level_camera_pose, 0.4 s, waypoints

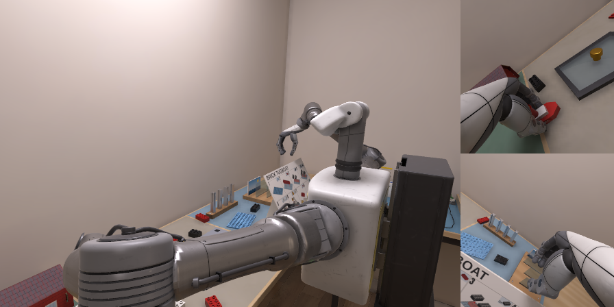R 287 280 1362, 0 100 0, -83 0 55, 32, tips 15 27 134, 25 74 135, 6 75 135, -11 75 131. L -300 563 629, 0 100 0, 83 0 -56, 27, tips 15 -33 136, 26 -76 137, 7 -76 137, -11 -41 63. Base. Camera 1387, 0 21 98, 100 -2 0
R572570591500600500417500555032t500500500i500500500m500500500r500500500 L425641407500600500583500444027t500500500i500500500m500500500r500500500 B500500500

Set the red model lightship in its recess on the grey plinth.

R572570590500600500417500555032m500499500r500501500 L430633415500600500583500444012t504479495i499509498m500509497
